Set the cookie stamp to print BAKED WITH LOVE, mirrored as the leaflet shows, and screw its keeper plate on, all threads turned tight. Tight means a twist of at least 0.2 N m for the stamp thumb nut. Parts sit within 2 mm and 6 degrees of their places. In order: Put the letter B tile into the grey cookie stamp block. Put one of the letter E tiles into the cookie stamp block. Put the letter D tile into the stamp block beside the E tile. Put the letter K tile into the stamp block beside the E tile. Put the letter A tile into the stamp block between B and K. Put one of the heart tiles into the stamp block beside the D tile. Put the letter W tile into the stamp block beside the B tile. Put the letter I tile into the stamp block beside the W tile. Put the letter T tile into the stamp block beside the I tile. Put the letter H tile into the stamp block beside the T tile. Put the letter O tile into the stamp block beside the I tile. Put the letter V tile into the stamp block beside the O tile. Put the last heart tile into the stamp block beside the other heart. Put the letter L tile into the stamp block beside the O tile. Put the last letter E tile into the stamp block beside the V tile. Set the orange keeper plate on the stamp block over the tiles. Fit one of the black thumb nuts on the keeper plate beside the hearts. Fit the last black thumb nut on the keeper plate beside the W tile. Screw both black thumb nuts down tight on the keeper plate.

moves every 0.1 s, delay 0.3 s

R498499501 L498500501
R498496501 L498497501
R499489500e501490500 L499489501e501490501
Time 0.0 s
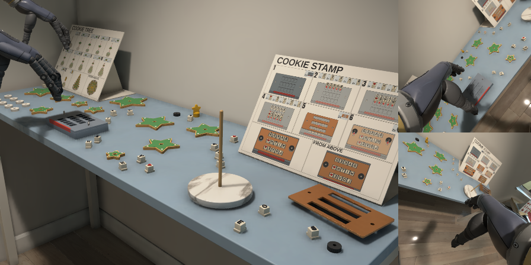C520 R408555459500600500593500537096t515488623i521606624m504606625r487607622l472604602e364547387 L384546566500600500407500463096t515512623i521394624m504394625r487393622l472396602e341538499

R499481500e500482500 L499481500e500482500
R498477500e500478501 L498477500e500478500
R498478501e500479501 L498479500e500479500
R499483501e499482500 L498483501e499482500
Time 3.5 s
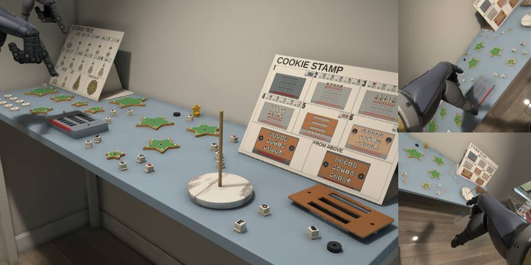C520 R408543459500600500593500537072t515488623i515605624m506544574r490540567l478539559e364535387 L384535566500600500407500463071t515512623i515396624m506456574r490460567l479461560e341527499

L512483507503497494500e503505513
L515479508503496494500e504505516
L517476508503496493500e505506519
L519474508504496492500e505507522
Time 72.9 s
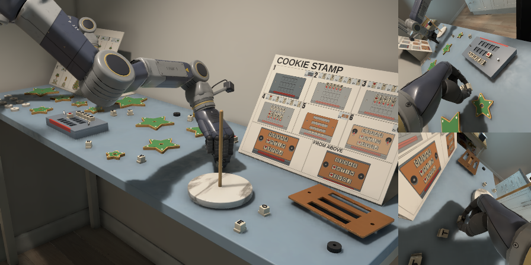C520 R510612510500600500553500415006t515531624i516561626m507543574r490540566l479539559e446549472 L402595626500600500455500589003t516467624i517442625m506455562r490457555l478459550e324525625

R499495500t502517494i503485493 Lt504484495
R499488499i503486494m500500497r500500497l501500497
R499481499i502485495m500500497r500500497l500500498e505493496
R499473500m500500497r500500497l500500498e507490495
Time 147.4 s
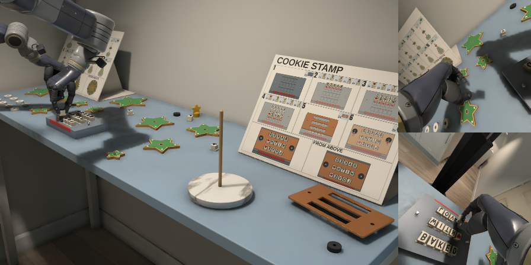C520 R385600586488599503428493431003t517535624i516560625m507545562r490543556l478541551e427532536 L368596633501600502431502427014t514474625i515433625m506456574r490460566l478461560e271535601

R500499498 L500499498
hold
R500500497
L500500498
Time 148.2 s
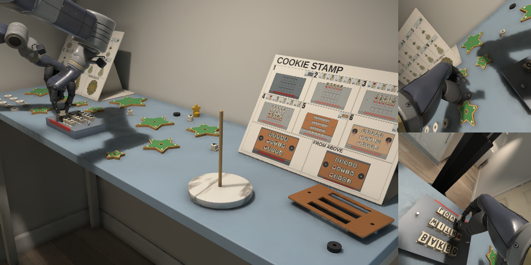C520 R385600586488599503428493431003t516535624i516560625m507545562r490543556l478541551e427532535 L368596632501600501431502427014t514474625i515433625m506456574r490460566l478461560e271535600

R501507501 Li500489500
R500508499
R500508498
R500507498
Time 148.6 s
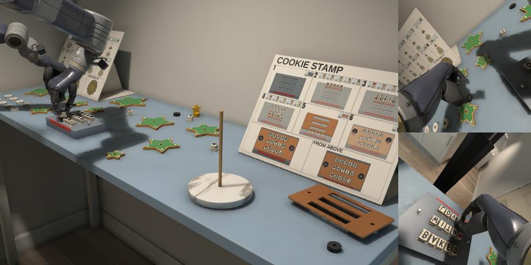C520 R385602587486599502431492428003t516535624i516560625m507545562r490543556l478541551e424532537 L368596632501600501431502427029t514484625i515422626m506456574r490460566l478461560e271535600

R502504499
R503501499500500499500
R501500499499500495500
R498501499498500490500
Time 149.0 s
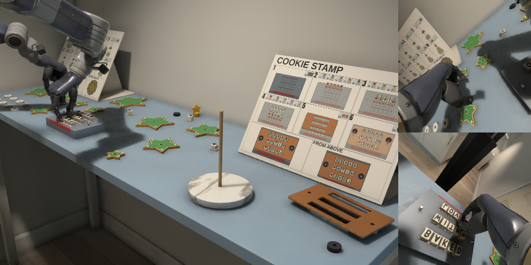C520 R385605587486599502431492428003t516535624i516560625m507545562r490543556l478541551e423533537 L368596632501600501431502427032t514485625i515420625m506456574r490460566l478461560e271535600

R497502499499500491500
R498503499499500494500
R499502499
hold
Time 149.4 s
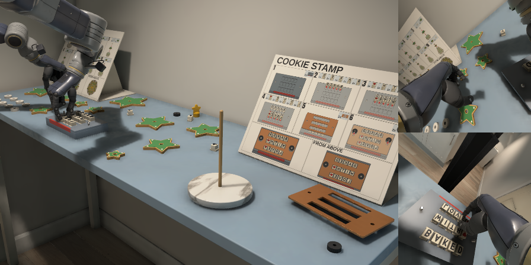C520 R385606587496600500430497428003t516535624i516560625m507545562r490543556l478541551e421532539 L368596632501600501431502427032t514485625i515420625m506456574r490460566l478461560e271535600

hold
R499500498t500507498i501492498
R498500497t501500500i500499500
R498499496t500499500i500501500
R498497496t500498500i500503500
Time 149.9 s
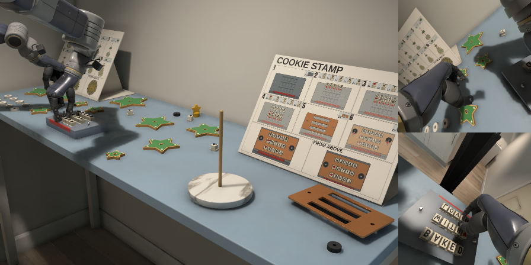C520 R385606587498600499430498428003t516535624i516560625m507545562r490543556l478541551e419532540 L368596632501600501431502427032t514485625i515420625m506456574r490460566l478461560e271535601

R499493497t500497500i500504500
R499488498
R500483499t500496500m500500502r500499501l500499501
R500480499i500501500r500497503l500499504e508490501
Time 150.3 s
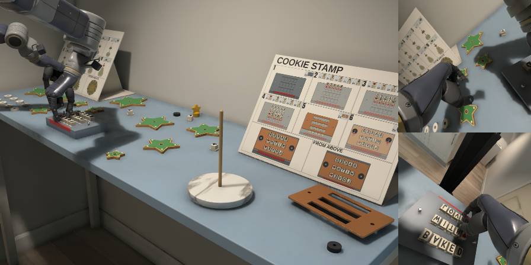C520 R384606586498600499430498428008t516532624i516563625m507545562r490543556l478541551e421532539 L368596632501600501431502427032t514485625i515420625m506456574r490460566l478461560e271535600

R500481498t499498500m500497505r500498506l500499503
R500486498t499499500i499501500m500499507l501498503
R500492498m500500504r500500503l501499504
Ri500501500m500500502r500500502l501499504
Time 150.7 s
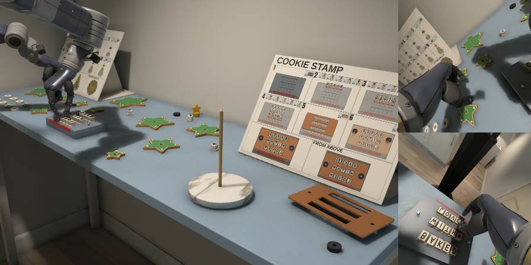C520 R384598586498600500430499428013t516528624i515566625m507545564r490540558l478540554e424529539 L368596632501600501431502427032t514485625i515420625m506456574r490460566l478461560e271535600

Rm499500502r500500502l500501503
Rr500500502l500500502
Rm500500502r500500502
Rm500500502r500500502
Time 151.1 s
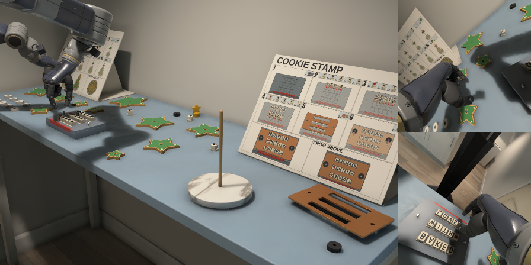C520 R384595586498600499430498428013t515527624i515567625m507543570r490540563l479539559e425528539 L368596632501600501431502427032t514485625i515420625m506456574r490460566l478461560e271535600

Rm500500502 B497499500
R500499499m500500502 B490496500
B479491500
B468486500
L499496494 B459482500
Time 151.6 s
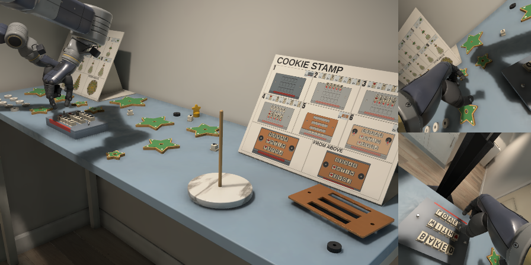C520 R384596586498600499430498428013t515527624i515567625m506543573r490540566l478539560e424528537 L368596632501600501431501427032t514485625i515420625m506456574r490460566l478461560e271535599

B451479500
B445477500
B442475500
B442475500
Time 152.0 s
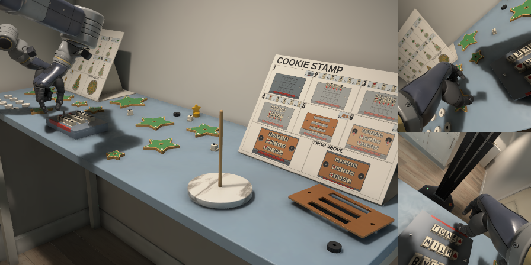C520 R379595573498600499430498428013t515527624i515567625m506543574r490540566l478539560e420528525 L362596619501600501431501427032t514485625i515420625m506456574r490460566l478461560e265535587

B443475500
B445477500
B450479500
B457482500
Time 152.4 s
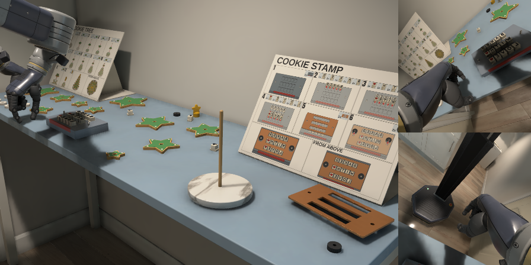C520 R366595545498600499430498428013t515527624i515567625m506543574r490540566l478539560e406528495 L350595591501600502431502427032t514485625i515420625m506456574r490460566l478461560e253535556

B466485500
B477490500
B488495500
B497497500
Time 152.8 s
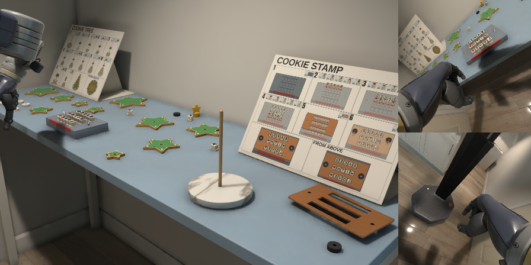C520 R357595524498600500430499428013t515527624i515567625m506543574r490540566l478539560e397528476 L341595570501600502431502427032t514485625i515420625m506456574r490460566l478461560e244535537

B500494500
B501488500
L500498496500500500500 B500481500
B500475500
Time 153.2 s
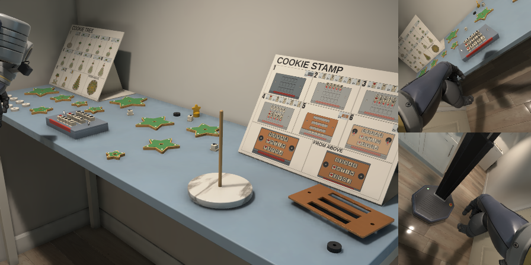C520 R356595519498600499430499428013t515527624i515567625m506543574r490540566l478539560e397528472 L340596566501600502431502427032t514485625i515420625m506456574r490460566l478461560e244535534

B500469500
B500463500
L501500500 B500457500
B500453500
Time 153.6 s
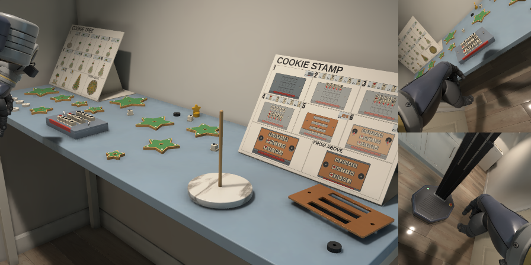C520 R362595513498600499430498428013t515527624i515567625m506543574r490540566l478539560e405528464 L346596559501600501431502427032t514485625i515420625m506456574r490460566l478461560e251535526

B500448500
B500444500
B500440500
B500436500
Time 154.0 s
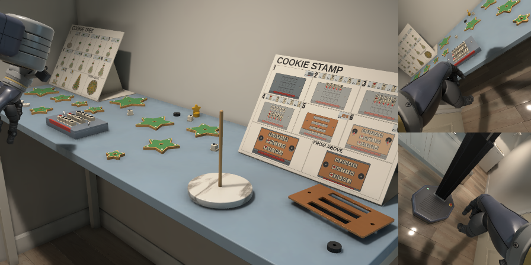C520 R376596499498600499430498428013t515527624i515567625m506543574r490540566l478539560e419528449 L359596545501600501431501427032t514485625i515420625m506456574r490460566l478461560e265535511

B500433500
B500431501
B500429501
B500428500
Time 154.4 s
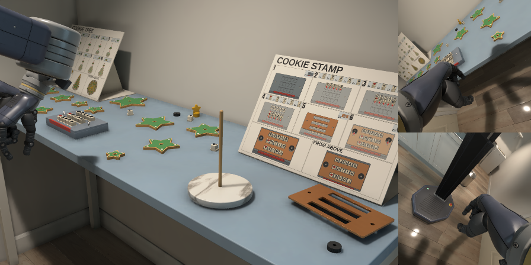C520 R394595480498600499430498428013t515527624i515567625m506543574r490540566l478539560e438528429 L378596526501600501431502427032t514485625i515420625m506456574r490460566l478461560e284535491

B500428500
B500428500
B501428500
B501428500
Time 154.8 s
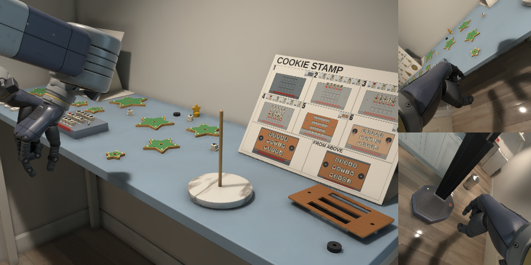C520 R416595457498600499430498428013t515527624i515567625m506543574r490540566l478539560e459528407 L399596503501600501431502427032t514485625i515420625m506456574r490460566l478461560e305535468

B500430500
B500433500
B500436500
B500439500
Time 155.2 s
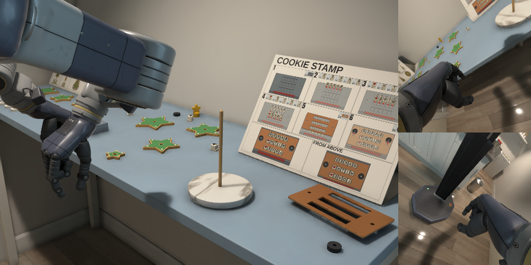C520 R435595437498600499430498428013t515527624i515567625m506543574r490540566l478539560e476528390 L418596483501600501432501427032t514485625i515420625m506456574r490460566l478461560e322535451

B500442500
B500446501
B500451501
B500457500
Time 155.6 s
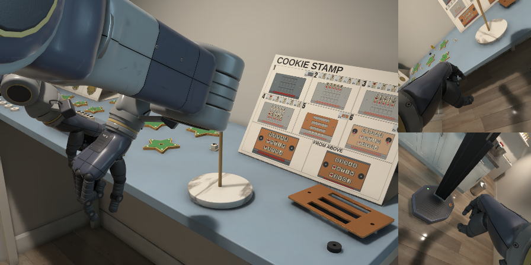C520 R457595414498600499430498428013t515527624i515567625m506543574r490540566l478539560e499528365 L440596460501600501432502427032t514485625i515420625m506456574r490460566l478461560e346535426

B500462500
B500467500
B500473500
B500480500
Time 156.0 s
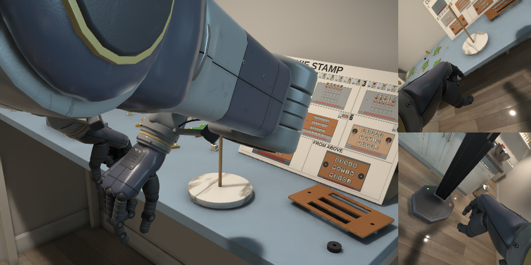C520 R471595399498600500430498428013t515527624i515567625m506543574r490540566l478539560e513528351 L455595445501600501432502427032t514485625i515420625m506456574r490460566l478461560e359535412

B500486500
B500492500
B502496500
B510493500
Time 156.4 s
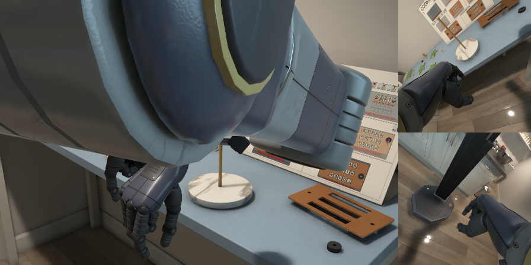C520 R478595392498600500430498428013t515527624i515567625m506543574r490540566l478539560e519528345 L462595438501600501432502427032t514485625i515420625m506456574r490460566l478461560e365535406

B522484500
B533475500
B541468500
B545464500
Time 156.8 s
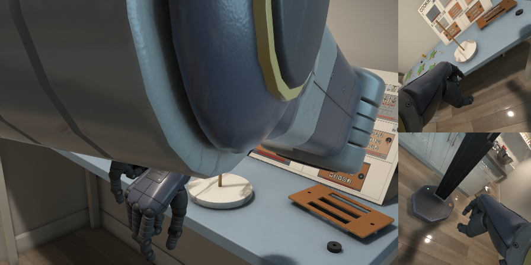C520 R480595391499600499430499428013t515527624i515567625m506543574r490540566l478539560e522528344 L464595437501600501432502427032t514485625i515420625m506456574r490460566l478461560e368535405

B546464500
B544467500
B538471501
B529477501
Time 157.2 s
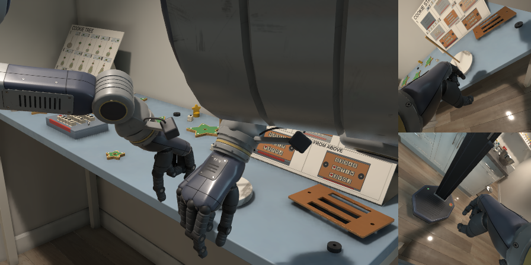C520 R507596393498600499430498428013t515527624i515567625m506543574r490540566l478539560e550528346 L490596439501600501432501427032t514485625i515420625m506456574r490460566l478461560e396535408

B518486500
hold
hold
hold
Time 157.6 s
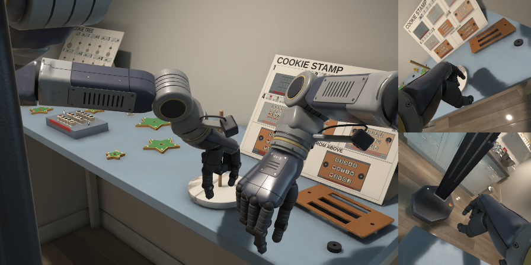C520 R525596396498600499431498428013t515527624i515567625m506543574r490540566l478539560e566528348 L508596442501600501432501427032t514485625i515420625m506456574r490460566l478461560e412535409

hold
hold
hold
hold
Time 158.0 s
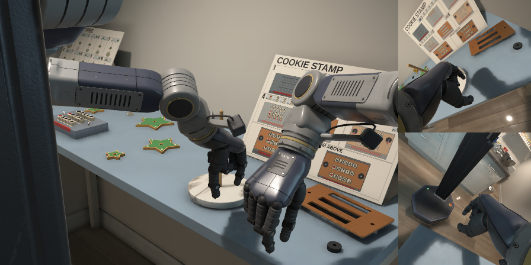C520 R524595395499600499431499428013t515527624i515567625m506543574r490540566l478539560e566528348 L507595441501600501432502427032t514485625i515420625m506456574r490460566l478461560e412535409

hold
hold
hold
R501500503499509499500t500494500i500505500 L509499507500501500500
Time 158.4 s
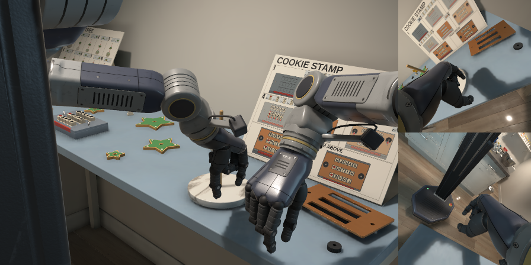C520 R526596396498600499430498428013t515527624i515567625m506543574r490540566l478539560e566528348 L509596442501600501432501427032t514485625i515420625m506456574r490460566l478461560e412535410

R503500509499519499500t500487500i500512500 L521499516499503499500
R503500515498529499500 L531499525498505499500
R503500519497536498500 L538499531498506498500e535488534
R503500521496540498500e510504491 L543499535498507498500
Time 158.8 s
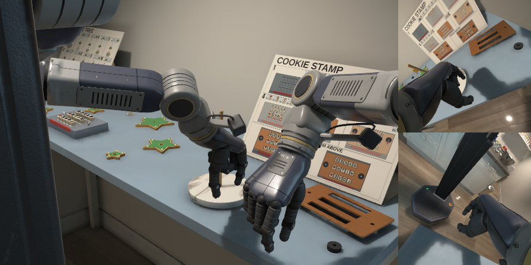C520 R525595397499600498424498435018t515524624i515570625m506543574r490540566l478539560e567529348 L511596444501600501431501428032t514485625i515420625m506456574r490460566l478461560e416535413

R503500521496542499500e513504489 L545498537498507498500
R503500521496543500500e513506487 L545498538498507497500
R504500521496543500500e513507485 L544501537498506497500
R505499521497543501500e513507485 L540509534498506498500
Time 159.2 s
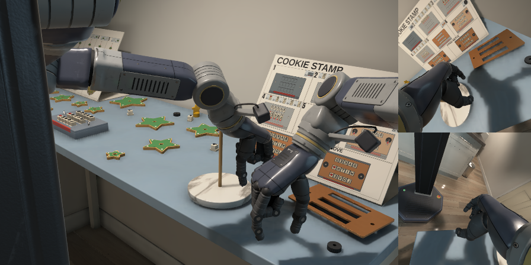C520 R527596406500600493401499484032t515515624i515579625m506543574r490540566l478539560e571531344 L528596458503600496424500435032t514485625i515420625m506456574r490460566l478461560e434528428

R506499521497543501500e513505485 L534518529499505498500
R512500518497543502500e514505484 L519524517500503498500
R520500515497543503500e516503482 L505526504
R529499512498544504500e518501480 L498516499
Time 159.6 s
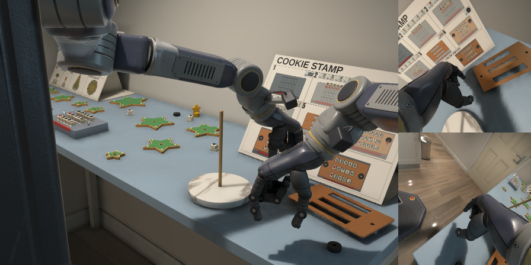C520 R529596415493599489412499548032t515514624i515579625m506543574r490540566l478539560e577533338 L547599474505600492418499442032t514485625i515420625m506456574r490460566l478461560e456527433

R537498508498544504500 L498505498
R544498506499543504500
R547499505500543504500 L500500498
R548499505500543505500
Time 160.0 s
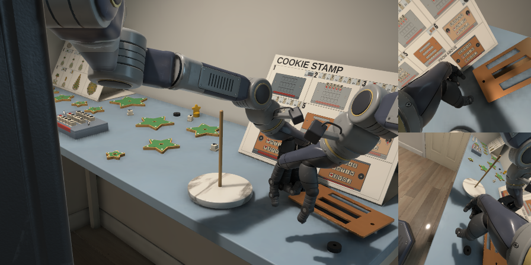C520 R537596422483598491452500588032t515514624i515579625m506543574r490540566l478539560e582534331 L550607477506599491417500444032t514485625i515420625m506456574r490460566l478461560e460531432

R547499504500543505500e504504489
R547499504501544504500e499508493
R545501504502543504500e493512498
R543510504502540503500e488514503
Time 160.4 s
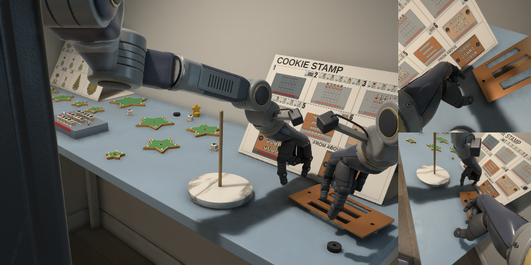C520 R559596426474596506523500597032t515514624i515579625m506543574r490540566l478539560e589535321 L550607477506599492417501444032t514485625i515420625m506456574r490460566l478461560e460531432

R537519503502535502500e484514509
R522526501501522501500e485512509
R507527499e488508507
R500518498500502500500
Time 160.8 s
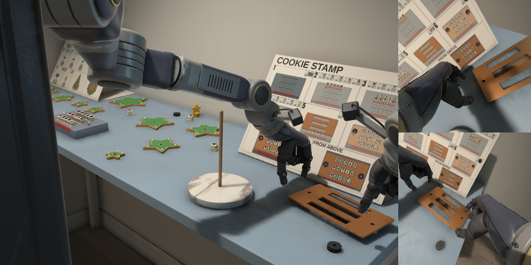C520 R579598429478594524574500567032t515514624i515579625m506543574r490540566l478539560e585540321 L550607477506599492417501444032t514485625i515420625m506456574r490460566l478461560e459532432

hold
hold
hold
hold
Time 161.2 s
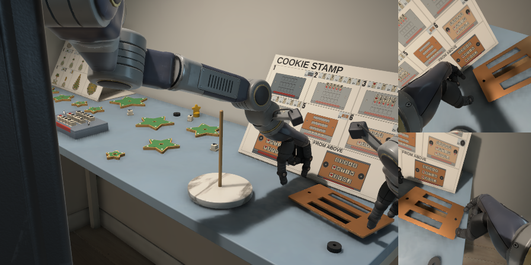C520 R583607429480594528583500556032t515514624i515579625m506543574r490540566l478539560e582543323 L550607477506599492417501444032t514485625i515420625m506456574r490460566l478461560e460531432

hold
L500498498
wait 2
L500499498
hold
R501500498 L501499497
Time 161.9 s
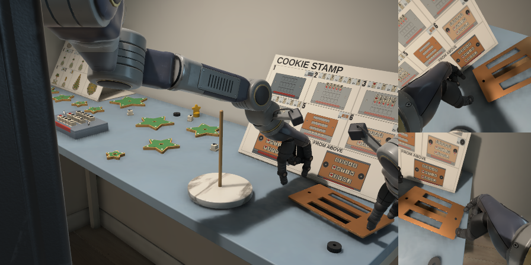C520 R582607429481594528583500556032t515514624i515579625m506543574r490540566l478539560e582543323 L550607477506599492417501444032t514485625i515420625m506456574r490460566l478461560e459531432

R504502494 L504501492500499501500
R507504491501499500500 L507504487
R505506493 L506505490
R501507497 L502506494
R499507500 L500507497
R498506501 L500506497
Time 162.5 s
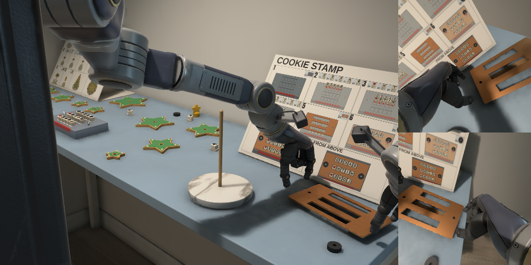C520 R584609427480594528582500557032t515514624i515579625m506543574r490540566l478539560e582544320 L552609474506599492418500443032t514485625i515420625m506456574r490460566l478461560e461532431

R497503502 L502503496
R496500503 L503500494
R498499503 L503499494
R498499502 L502498494
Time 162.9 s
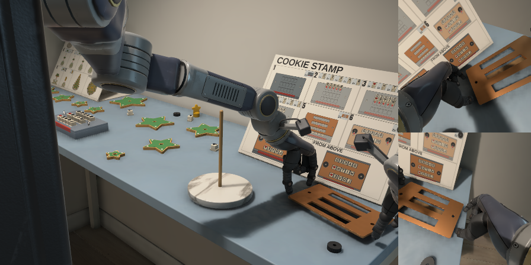C520 R584612428480594528582500557032t515514624i515579625m506543574r490540566l478539560e581545321 L553611473505599492418500443032t514485625i515420625m506456574r490460566l478461560e462533431

R497499502 L502499495t501500500
R496499502 L503499495i501501500
Rt502500500 L503498494t503501500
R497497501 L502497495
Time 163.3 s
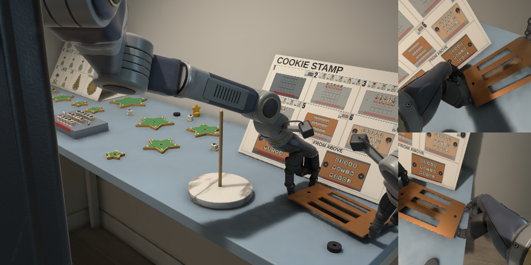C520 R583612429481594528582500557032t514514624i515579625m506543574r490540566l478539560e580544323 L554612471505600492418500443032t513485625i514420625m506456574r490460566l478461560e462533431

R497494501t504500500 L502494495
R497490501 L502490495t505500500
R497484500 L502485495
R497480500t505500501e507492501 L502481494i502501501
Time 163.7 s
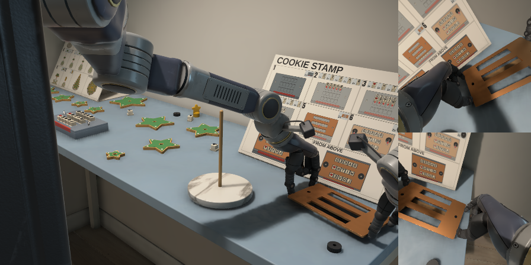C520 R583612430481594528582500557032t513514624i514579625m506543574r490540566l478539560e580544323 L554611471505600492418500443033t513486624i514420625m506456574r490460566l478461560e462533431

R497479501 L502479494t505500500
R495479500t506500501 L500480493i502501500
R486481493501498500500t506500500 L490482486499499500500t505500500i502501500e484492503
R477484487501496500500t507500500i502500501 L479485478499498500500t505500500e472492501
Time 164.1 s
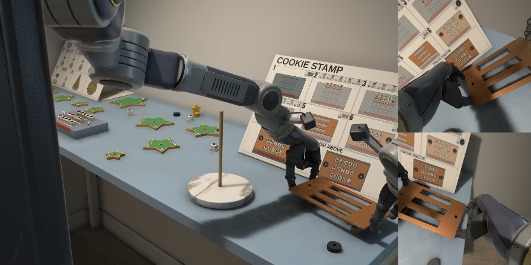C520 R583606430481594528582500557032t513514624i514579625m506543574r490540566l478539560e583542323 L554605471505600492418500443032t513486624i514420626m506456574r490460566l478461560e459530432

R471490482500496500500 L471490472499497499500t506500500i502501500e465497497
R468495480500496501500t507500500 L468495469499496499500e463503492
R466498480501495501500 L467499468499496500500e464507488
R467498480501495501500i501500500 L468499468499497500500t506500500e465508485
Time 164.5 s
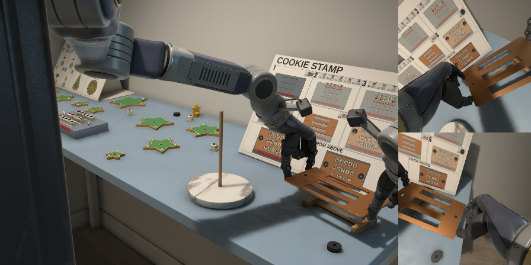C520 R578599426480594527581499559032t514514624i515579626m506543574r490540566l478539560e585543318 L547599467505600493420500440032t514486624i515420626m506456574r490460566l478461560e447527433

R467499480500495501500t507501500 L469499468499497500500e466509482
R467499480500495501500i501500499 L469499468499496500500e467508480
R468498480501495500500t507501500 L469499469498496500500
R469499481501496501500t508500500e496507492 L471499470498497499500
